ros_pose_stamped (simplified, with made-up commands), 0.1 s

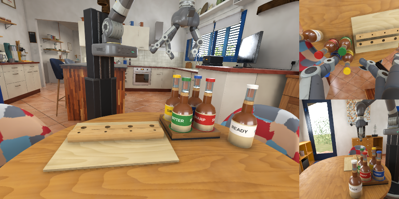R 651 -110 380, 0 0 -100, -82 -57 0, 61, tips 0 -44 176, 30 125 157, 0 41 178, -30 124 157. Camera 936 -707 348, -58 77 -26, 79 61 5
pose: {position: {x: 0.6512, y: -0.1097, z: 0.3797}, orientation: {x: -0.886, y: 0.464, z: -0.001, w: 0.001}}
gripper: {position: 0.0614}
thumb: {thumb_x: 0.0000, thumb_y: -0.0436, thumb_z: 0.1761}
index: {index_x: 0.0303, index_y: 0.1249, index_z: 0.1568}
middle: {middle_x: 0.0000, middle_y: 0.0412, middle_z: 0.1778}
ring: {ring_x: -0.0303, ring_y: 0.1242, ring_z: 0.1571}

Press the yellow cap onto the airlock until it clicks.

finished: true
